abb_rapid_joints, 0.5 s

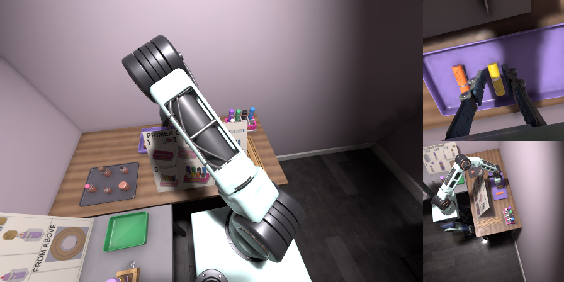R joints -36 53 -21 87 25 44 5, 548 216 66, 0 1 -100, -1 100 1, 35. Torso joints 408. Base. Head -10 54. Camera -8 122 735, 58 -10 -81, -17 -98 0
MoveAbsJ [-36.5,53.0,-21.0,87.1,24.8,44.3,4.8], vmax, fine, tool0;
g_MoveTo 35.4;
Set_torso [408.5];
Set_base [0.0,0.0,0.0];
Set_head [-10.1,54.0];

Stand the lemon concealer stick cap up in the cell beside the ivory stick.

MoveAbsJ [-35.4,55.9,-19.1,87.9,26.0,39.9,3.7], vmax, fine, tool0;
Set_base [-0.1,-0.2,0.0];
Set_head [-10.1,53.9];
